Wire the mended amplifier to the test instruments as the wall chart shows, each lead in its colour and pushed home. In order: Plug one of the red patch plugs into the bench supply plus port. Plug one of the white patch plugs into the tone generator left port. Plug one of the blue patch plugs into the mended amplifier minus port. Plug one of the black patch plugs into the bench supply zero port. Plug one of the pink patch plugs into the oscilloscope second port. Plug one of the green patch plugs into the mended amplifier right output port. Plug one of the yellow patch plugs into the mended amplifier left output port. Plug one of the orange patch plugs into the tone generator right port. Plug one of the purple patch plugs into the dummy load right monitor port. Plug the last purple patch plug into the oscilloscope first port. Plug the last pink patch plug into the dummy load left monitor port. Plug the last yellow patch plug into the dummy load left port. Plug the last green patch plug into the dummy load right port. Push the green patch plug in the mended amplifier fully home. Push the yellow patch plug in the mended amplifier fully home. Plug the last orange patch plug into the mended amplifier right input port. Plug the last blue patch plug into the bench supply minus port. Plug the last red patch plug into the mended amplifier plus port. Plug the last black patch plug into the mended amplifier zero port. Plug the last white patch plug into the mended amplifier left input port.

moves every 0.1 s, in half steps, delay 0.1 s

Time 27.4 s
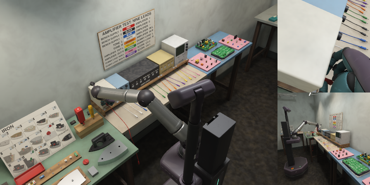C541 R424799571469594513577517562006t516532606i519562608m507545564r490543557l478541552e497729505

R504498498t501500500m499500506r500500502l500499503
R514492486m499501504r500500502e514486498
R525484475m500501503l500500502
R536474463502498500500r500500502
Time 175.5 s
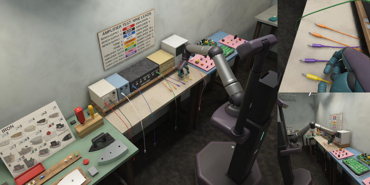C541 R577819666529591471411515457008t518530606i518564608m506544574r490540566l479539560e621737622

R499502504502488514500
hold
hold
hold
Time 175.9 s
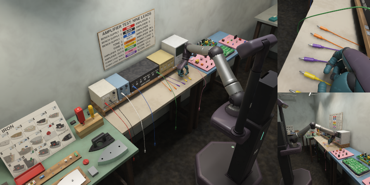C541 R577819667523594474414507450008t518530606i518564608m506544574r490540566l479539560e621738623

hold
R506506483500502500500
R510516468
R513522460
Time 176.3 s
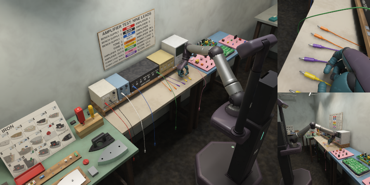C541 R577820665523594474413507450008t518530606i518564608m506544574r490540566l479539560e622737622

R511524462500502500500
R509524473
R506526483
R503524492
